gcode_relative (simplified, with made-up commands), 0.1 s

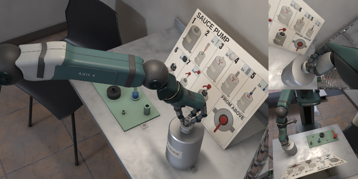R 746 -196 196, 0 0 -100, 95 -30 0, 12, tips 15 31 124, 23 55 124, 6 62 125. Camera 353 -771 1075, 24 62 -74, 94 -35 0

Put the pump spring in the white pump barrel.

G91 G1 X0.1 Y-0.2 Z-0.8 A0.0 B0.0 C0.0 S0.2
